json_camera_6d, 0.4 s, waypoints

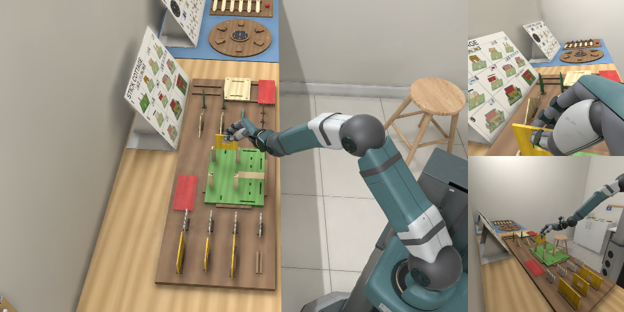R -22 -67 1489, -78 31 55, 12 -78 61, 0, tips 16 39 124, 22 53 125, 4 54 125. Base. Camera 1258, 1 -65 -76
{"arm": {"position": [-0.022, -0.067, 1.489], "rotation": [-0.617, -0.542, -0.570, 0.119, -0.781, 0.614], "gripper": 0.000, "thumb": [0.016, 0.039, 0.124], "index": [0.022, 0.053, 0.125], "middle": [0.004, 0.054, 0.125]}, "base": [0.000, 0.000, 0.000]}

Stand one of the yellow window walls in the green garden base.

{"arm": {"position": [-0.022, -0.063, 1.493], "rotation": [-0.617, -0.543, -0.570, 0.121, -0.781, 0.613], "gripper": 0.000, "thumb": [0.017, 0.049, 0.120], "index": [0.021, 0.045, 0.122], "middle": [0.004, 0.050, 0.123]}, "base": [0.000, 0.000, -0.001]}
